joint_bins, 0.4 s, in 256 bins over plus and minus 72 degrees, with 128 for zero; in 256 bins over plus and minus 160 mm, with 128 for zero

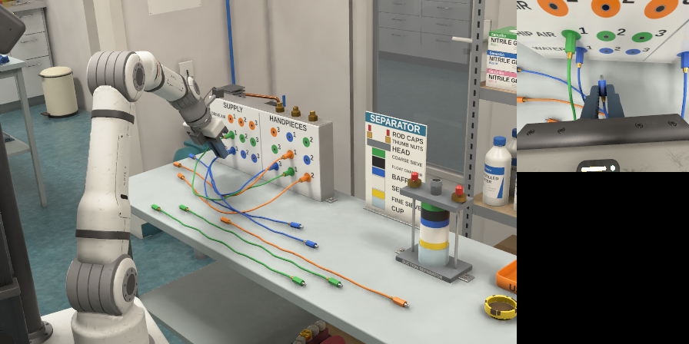R joints -49 21 95 -22 39 42, 508 440 83, 47 18 -87, 36 -93 1, 11. Torso joints 337. Base. Camera -160 -1192 722, 40 84 -37, 89 -45 -6

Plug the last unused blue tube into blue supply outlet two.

128 132 126 123 130 140 1 128 128 128 128
